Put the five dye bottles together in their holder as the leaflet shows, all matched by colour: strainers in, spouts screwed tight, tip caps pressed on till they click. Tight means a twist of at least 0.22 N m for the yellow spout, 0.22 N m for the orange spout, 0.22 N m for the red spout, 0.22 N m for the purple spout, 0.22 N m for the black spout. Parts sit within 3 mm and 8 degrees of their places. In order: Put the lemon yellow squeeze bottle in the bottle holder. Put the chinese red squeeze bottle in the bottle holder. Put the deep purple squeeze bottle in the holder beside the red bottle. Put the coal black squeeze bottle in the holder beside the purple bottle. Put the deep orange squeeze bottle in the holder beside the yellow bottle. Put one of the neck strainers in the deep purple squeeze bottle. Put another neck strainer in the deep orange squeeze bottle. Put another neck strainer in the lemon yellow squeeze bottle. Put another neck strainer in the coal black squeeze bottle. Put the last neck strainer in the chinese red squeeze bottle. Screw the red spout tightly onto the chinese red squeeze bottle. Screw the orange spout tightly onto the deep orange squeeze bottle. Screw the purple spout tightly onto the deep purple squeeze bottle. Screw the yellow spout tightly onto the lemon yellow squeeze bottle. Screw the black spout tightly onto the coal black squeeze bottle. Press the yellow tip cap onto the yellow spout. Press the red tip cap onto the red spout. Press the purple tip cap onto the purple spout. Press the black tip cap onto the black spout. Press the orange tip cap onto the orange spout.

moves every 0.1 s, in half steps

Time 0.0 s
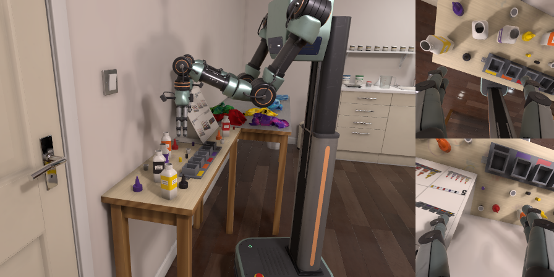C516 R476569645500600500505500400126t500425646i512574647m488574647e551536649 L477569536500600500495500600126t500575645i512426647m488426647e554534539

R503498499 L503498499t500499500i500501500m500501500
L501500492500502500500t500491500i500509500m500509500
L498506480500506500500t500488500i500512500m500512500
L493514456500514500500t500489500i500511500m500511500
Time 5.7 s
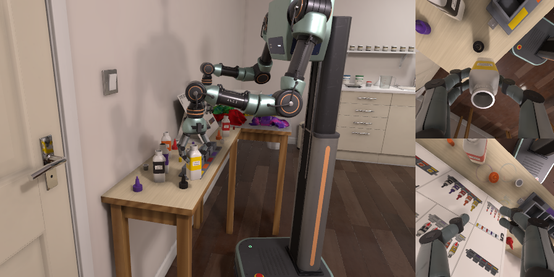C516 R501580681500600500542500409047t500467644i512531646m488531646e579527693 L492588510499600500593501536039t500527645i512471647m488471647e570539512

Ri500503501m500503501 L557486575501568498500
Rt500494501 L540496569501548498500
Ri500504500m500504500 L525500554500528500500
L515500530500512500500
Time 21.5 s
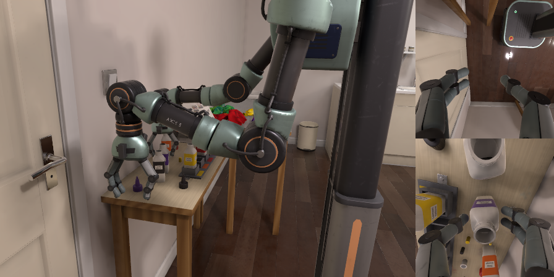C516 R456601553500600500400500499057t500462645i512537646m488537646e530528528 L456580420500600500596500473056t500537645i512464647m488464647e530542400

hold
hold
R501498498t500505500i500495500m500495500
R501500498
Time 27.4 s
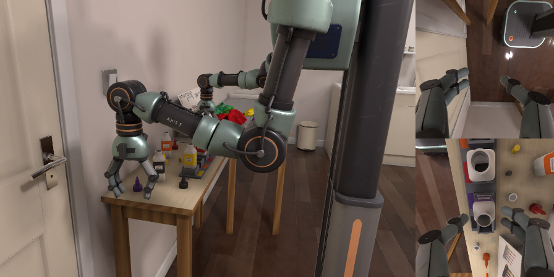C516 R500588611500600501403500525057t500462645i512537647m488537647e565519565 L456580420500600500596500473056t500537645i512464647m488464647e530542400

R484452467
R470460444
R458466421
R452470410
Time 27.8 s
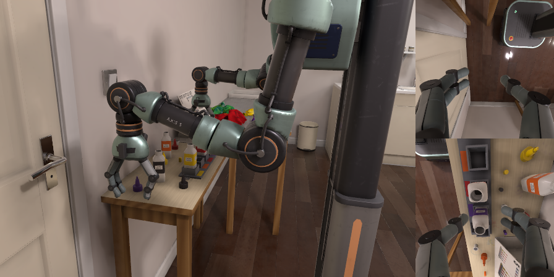C516 R494581600500600500403500525058t500462645i512537647m488537647e566521563 L456580420500600500596500473056t500537645i512464647m488464647e530542400

R451472407
R450478409
R450482409
R451486407
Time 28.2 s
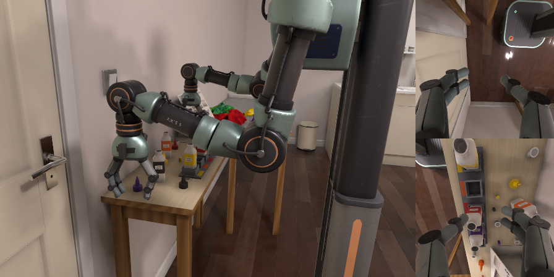C516 R483577580500600500403500525058t500462645i512537647m488537647e558528553 L456580420500600500596500473056t500537645i512464647m488464647e530542400

R448490404
R450500404500496500500
R449506406500490500500
R450512409500480500500
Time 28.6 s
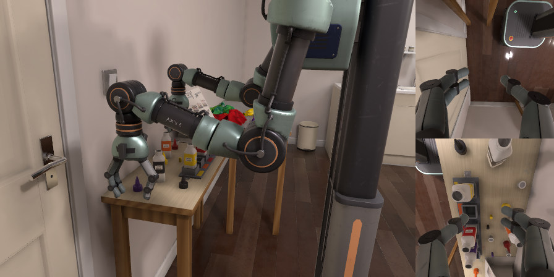C516 R470577558500600500402500519058t500462645i512537647m488537647e546533536 L456580420500600500596500473056t500537645i512464647m488464647e530542400

R449514411500472500500
R449516411500470500500
R450516413499470502500
R460514426499474502500
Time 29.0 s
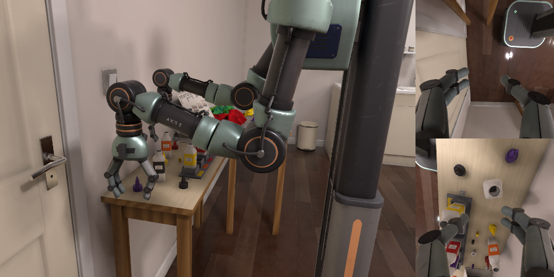C516 R459581539500600500400500497058t500462645i512537647m488537647e536533520 L456580420500600500596500473056t500537645i512464647m488464647e530542400

R469510441500482500500
R480508461500488500500
R489504476
R497500488
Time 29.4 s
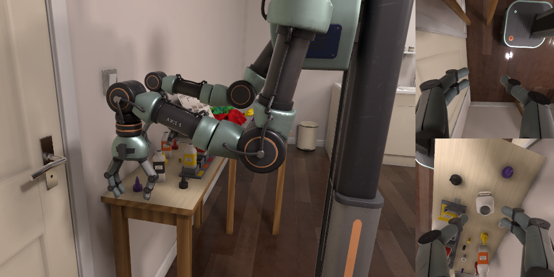C516 R454583531500600500401500490058t500462645i512537647m488537647e532532513 L456580420500600500596500473056t500537645i512464647m488464647e530542400

hold
R502498501
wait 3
R502498501
R504500502
hold
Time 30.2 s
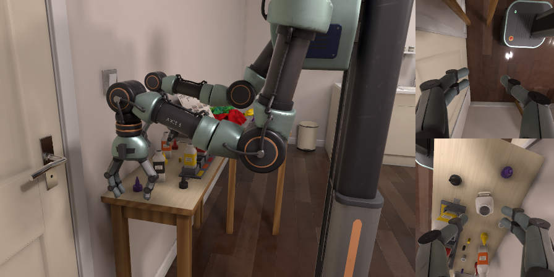C516 R455583531500600500401500490058t500462645i512537647m488537647e532532512 L456580420500600500596500473056t500537645i512464647m488464647e530542400

R502498501
hold
hold
R503508499
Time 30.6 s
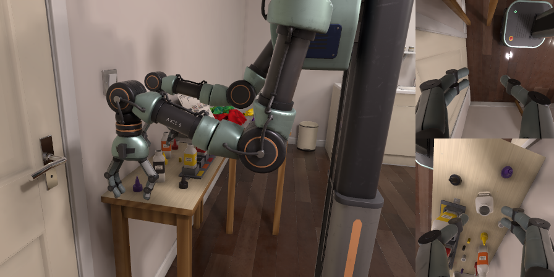C516 R454583531500600500401500490058t500462645i512537647m488537647e532532513 L456580420500600500596500473056t500537645i512464647m488464647e530542400

R503518499
R503532499
R503542499
R503548499
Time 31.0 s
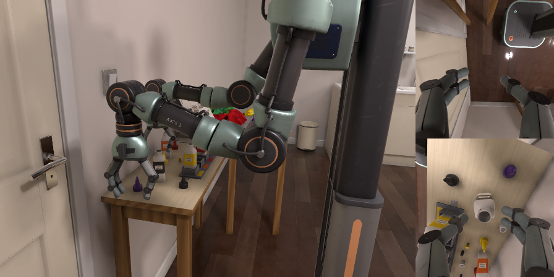C516 R454591531500600500401500490058t500462645i512537647m488537647e532532513 L456580420500600500596500473056t500537645i512464647m488464647e530542400

R502548501
R500544500
R500536500
R503524499
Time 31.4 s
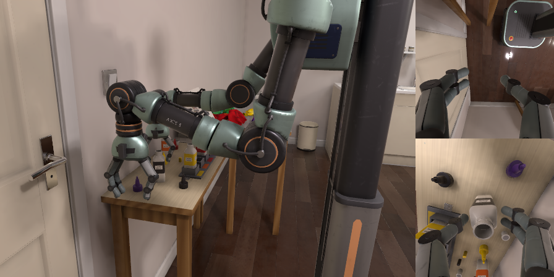C516 R454600531500600500401500490058t500462645i512537647m488537647e531531513 L456580420500600500596500473056t500537645i512464647m488464647e530542400

R503514499
hold
hold
hold
R503500499t500505501i500495500m500495500
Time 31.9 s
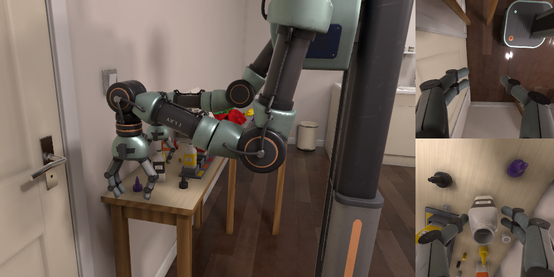C516 R454602531500600500401500490058t500462645i512537647m488537647e531531514 L456580420500600500596500473056t500537645i512464647m488464647e530542400

hold
Ri500495500m500495500
Rt500505500i500495500m500495500
Rt500506500i500495500m500495500
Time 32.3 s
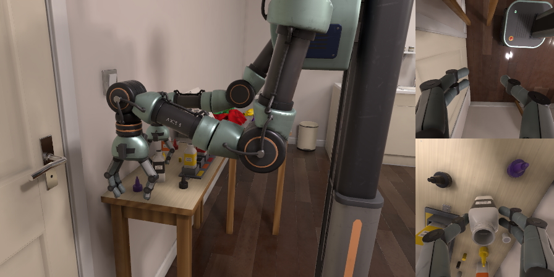C516 R454602531500600500401500490048t500467646i512532647m488532647e531531514 L456580420500600500596500473056t500537645i512464647m488464647e530542400

Ri500495500m500495500
Rt500501500i500495500m500499500
Rt500512497i500492498m500492498
Rt500523491i500483495m500483495
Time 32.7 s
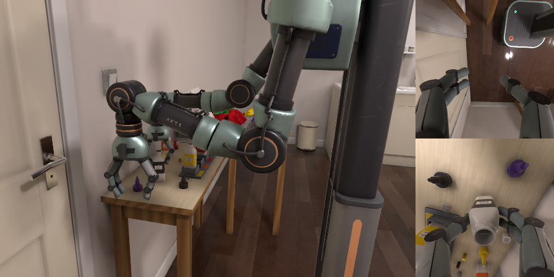C516 R454602531500600500401500490042t500470646i512529647m488529646e531531514 L456580420500600500596500473056t500537645i512464647m488464647e530542400

R504496502t500533486i500477492m500476492
R504482502t500531487i500477492
R505464509i500475492m500475492
R514444532500502500500
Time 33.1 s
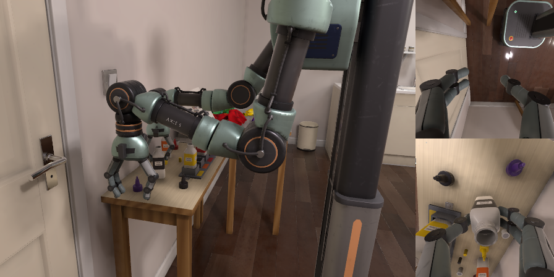C516 R455597533500600500400500490040t500472645i512529646m488529646e532532514 L456580420500600500596500473056t500537645i512464647m488464647e530542400

R524430556500506500500
R532424568500508500500
R540424574500510500500
R551432574500510500500
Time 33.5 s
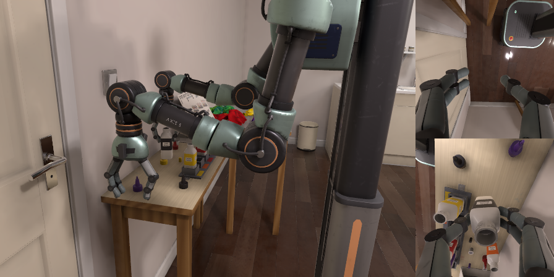C516 R462581547499600500400499497040t500472645i512529646m488529646e537533523 L456580420500600500596500473056t500537645i512464647m488464647e530542400

R559438571500512500500
R571446567500512500500
R582458563500514500500
R592476559501514498500
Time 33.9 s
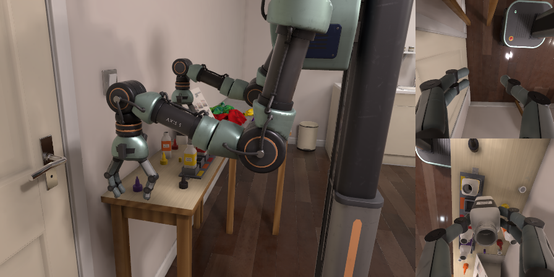C516 R478571562499600501400499506040t500472645i512529646m488529646e550533539 L456580420500600500596500473056t500537645i512464647m488464647e530542400

R595492552499514497500
R600506547498514499500
R600518541500514500500
R600530541500512500500
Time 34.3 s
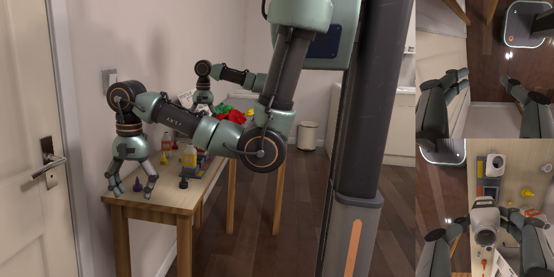C516 R499574572499600501401499516040t500472645i512529646m488529646e574527556 L456580420500600500596500473056t500537645i512464647m488464647e530542400

R594538540500512500500
R590548545498512499500
R577550544498510499500
R563548542500506500500
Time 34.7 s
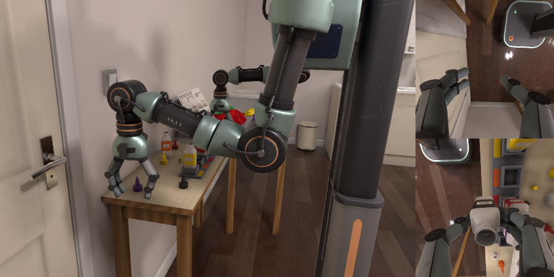C516 R515583581500600500403500524040t500472645i512529646m488529646e593513568 L456580420500600500596500473056t500537645i512464647m488464647e530542400

R549540538502504501500
R534528528500504500500
R522516516
R510506507
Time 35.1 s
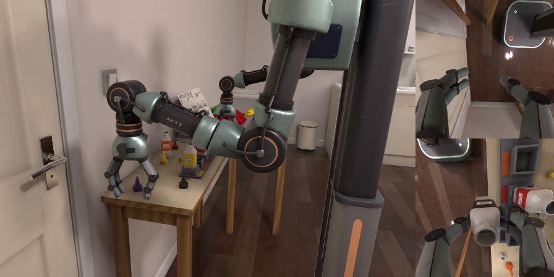C516 R523590587500600500403500526040t500472645i512529646m488529646e597508570 L456580420500600500596500473056t500537645i512464647m488464647e530542400

R504500500502500501500
hold
hold
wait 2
R502498496
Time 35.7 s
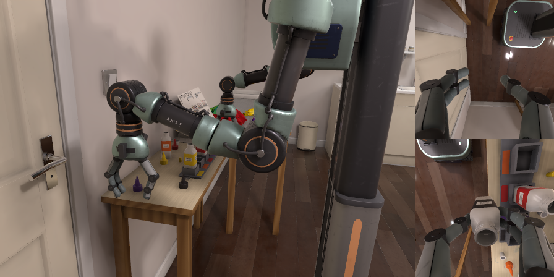C516 R523590588500600500403499526040t500472645i512529646m488529646e598507570 L456580420500600500596500473056t500537645i512464647m488464647e530542400

R500498496
hold
R502496496
hold
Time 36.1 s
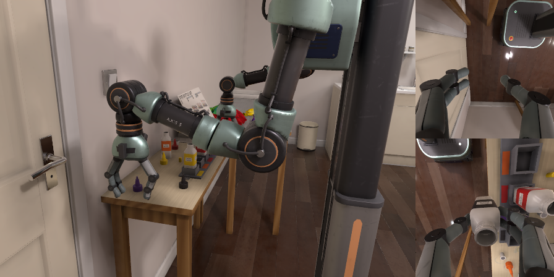C516 R523590587500600500403500526040t500472645i512529646m488529646e598508570 L456580420500600500596500473056t500537645i512464647m488464647e530542400

hold
B501496500
B504486501
B508472501
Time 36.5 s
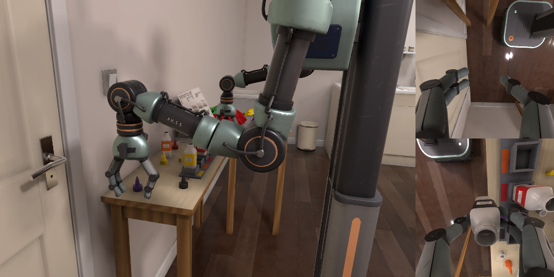C516 R523589590500600501403499526040t500472645i512529646m488529646e597508573 L456580422500600500596500473056t500537645i512464647m488464647e530542403

B512458502
B515449502
B516445502
B516446502
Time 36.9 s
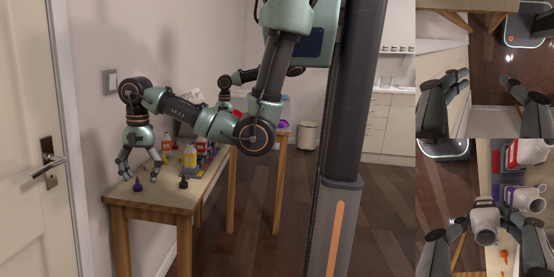C516 R522591615500600500403500526040t500472645i512529646m488529646e596508594 L455580447500600499596500474056t500537645i512464647m488464647e530542424

B514453502
B511463502
B506477501
B502491500
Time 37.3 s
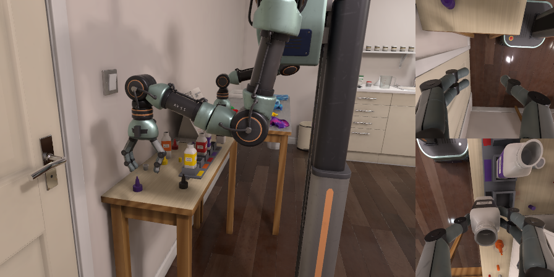C516 R521591629500600500403500525040t500472645i512529646m488529646e595507612 L455580461500600499597500474056t500537645i512464647m488464647e530542440

hold
hold
hold
hold
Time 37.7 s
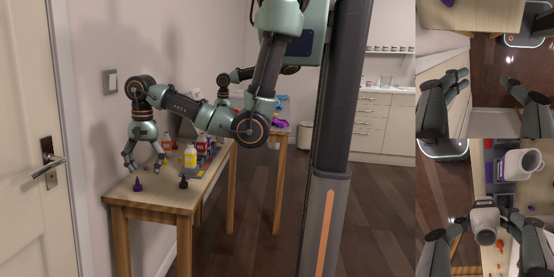C516 R521590627500600501403499525040t500472645i512529646m488529646e596507612 L455580459500600500597500474056t500537645i512464647m488464647e530542441

hold
hold
hold
hold
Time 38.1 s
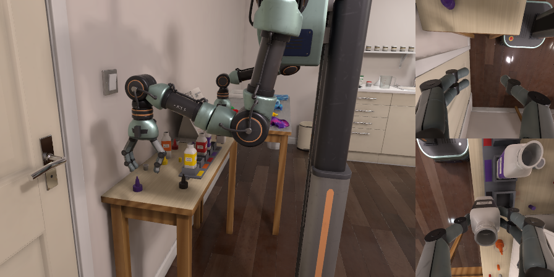C516 R521591628500600500403500525040t500472645i512529646m488529646e595508612 L455580460500600500597500474056t500537645i512464647m488464647e530542441

hold
R487488501
R467482506
R447488512
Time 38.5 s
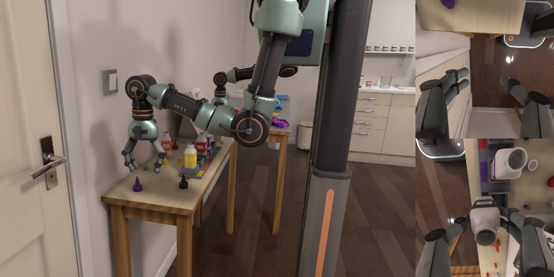C516 R518589629500600500403500525040t500472645i512529646m488529646e593510611 L455580460500600500597500474056t500537645i512464647m488464647e530542441

R439498515
R450504511
R472508505
R490504502
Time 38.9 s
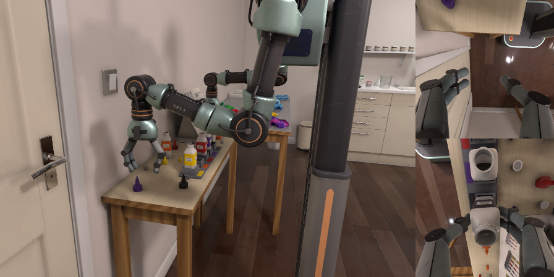C516 R507590632500600500403500525040t500472645i512529646m488529646e582519606 L455580460500600500597500474056t500537645i512464647m488464647e530542441

R500500500
hold
Rt500529489i500474491
hold
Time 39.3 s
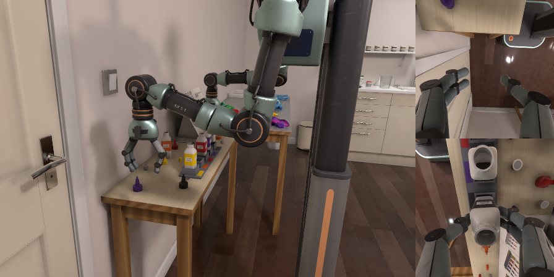C516 R507590632500600500403500525040t500472645i512529646m488529646e581520605 L455580460500600500597500474056t500537645i512464647m488464647e530542441

R499508497501502498500
R496520498
R499532497
R499536497
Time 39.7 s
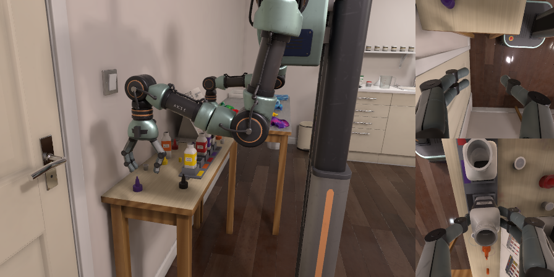C516 R506595632501600500403500526040t500472645i512529646m488529646e579523603 L455580460500600500597500474056t500537645i512464647m488464647e530542441

R502530496
R503520497
hold
R501500498
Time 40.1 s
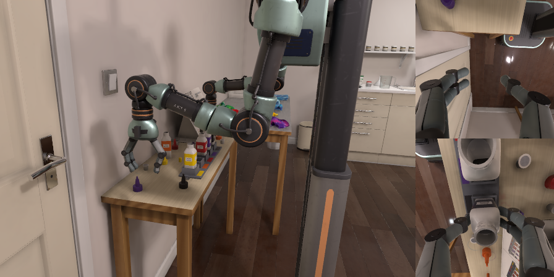C516 R506600632500600500403500526040t500472645i512529646m488529646e578525600 L455580460500600500597500474056t500537645i512464647m488464647e530542441

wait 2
R501496498t500523493i500480494m500481495
Rt500508498i500493499m500493499
Rt500499500i500501500m500501500
Rt500498500i500502500m500502500
Rt500497500i500503500m500503500
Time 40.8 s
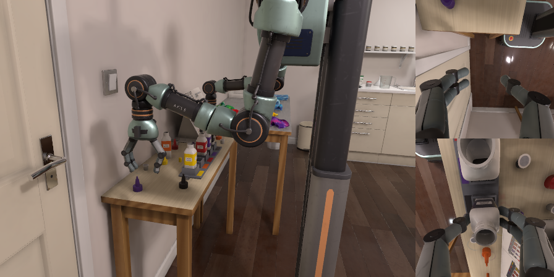C516 R506600632500600500403500526044t500469645i512531647m488531646e577525600 L455580460500600500597500474056t500537645i512464647m488464647e530542441

R501494498t500497500i500504500m500504500
R501480498t500493500i500506500m500507500
R501462498m500505500
R503444497
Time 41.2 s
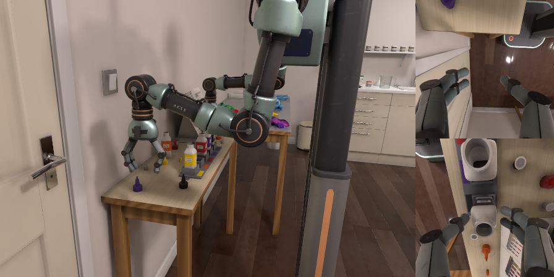C516 R506595632500600501403500526056t500463645i512536647m488536646e579523602 L455580460500600500597500474056t500537645i512464647m488464647e530542441

R500430496
R485430485
R466440472
R440454457500492500500
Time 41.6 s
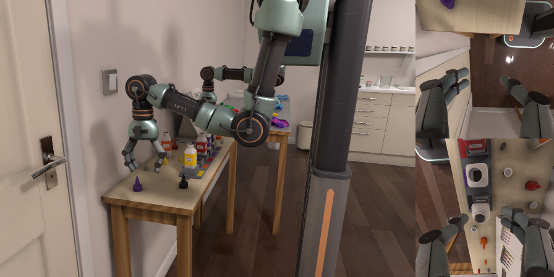C516 R501581628500600501403500525057t500462645i512537647m488537646e578520606 L456580460500600500597500474056t500537645i512464647m488464647e530542441

R419466446500484500500
R408480441498480499500
R406492440500478500500
R408502441500476500500
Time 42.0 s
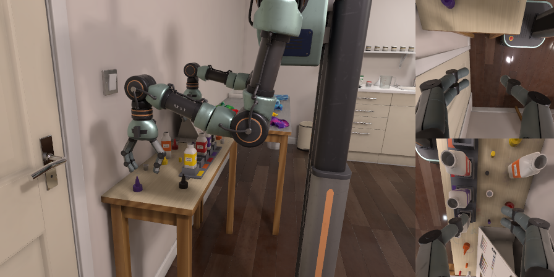C516 R481578616500600500400500510057t500462645i512537647m488537646e559529593 L455580460500600500597500474056t500537645i512464647m488464647e530542441

R410508442500474500500
R411512442502476501500 L503498499
R411514442501478503500
R421512451501482503500
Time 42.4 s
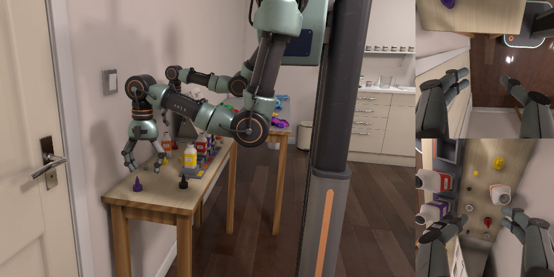C516 R461581604500600500400500493057t500462645i512537647m488537646e538530579 L455580460500600500597500474056t500537645i512464647m488464647e530542441

R439510461502488501500
R460506472500492500500
R478502484
R492498494
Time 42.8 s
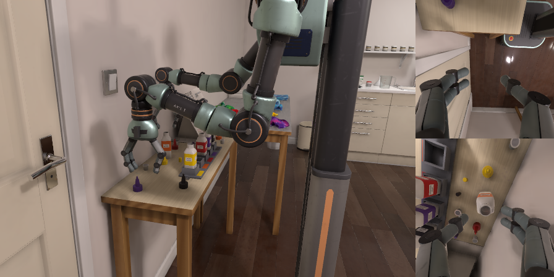C516 R453583599501600500401500488057t500462645i512537647m488537646e529527573 L455580460500600500597500474056t500537645i512464647m488464647e530542441

R499498497
hold
hold
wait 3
R504498502
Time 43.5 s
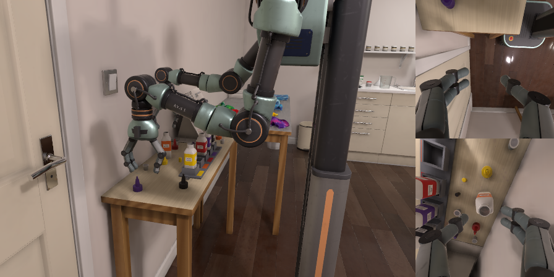C516 R453583599500600500401500488057t500462645i512537647m488537646e528527573 L455580460500600500597500474056t500537645i512464647m488464647e530542441

hold
hold
hold
R501506498
